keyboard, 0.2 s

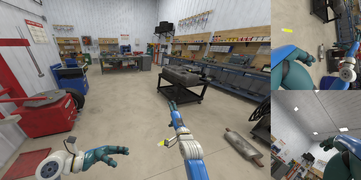R 217 399 446, 0 47 88, 0 -88 47, 96, tips 15 -27 114, 21 121 115, 4 122 116. L -58 395 197, 97 -12 -23, -25 -64 -72, 96, tips 15 12 123, 21 -106 124, 4 -106 125. Base. Head 0 27. Camera 1545, 0 45 89, 100 0 0

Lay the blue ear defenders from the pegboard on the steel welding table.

B 67 4 1.0
